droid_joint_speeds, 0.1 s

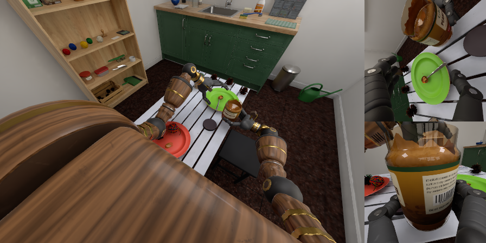R joints 41 -7 34 84 -76 -14, 679 72 90, 12 99 -7, 99 -12 0, 83, tips 0 -50 145, 23 51 146, 0 51 147, -23 51 147. L joints 35 13 80 53 -87 -34, 710 190 167, 39 -64 -66, -60 37 -71, 115, tips 0 66 145, 23 -66 146, 0 -66 146, -23 -65 147. Torso joints 679. Camera 112 41 673, 49 33 -80, 56 -83 0

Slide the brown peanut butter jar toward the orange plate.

[0.01, 0.00, -0.01, 0.01, 0.00, -0.01, 0.46, 0.000, 0.000, 0.000, 0.000, 0.000, 0.000, 0.000, 0.000, 0.000, 0.000, 0.000, 0.000, 0.04, -0.13, 0.30, -0.28, -0.24, 0.87, 0.05, 0.000, 0.000, 0.000, 0.000, 0.000, 0.000, 0.000, 0.000, 0.000, 0.000, 0.000, 0.000, 0.000]
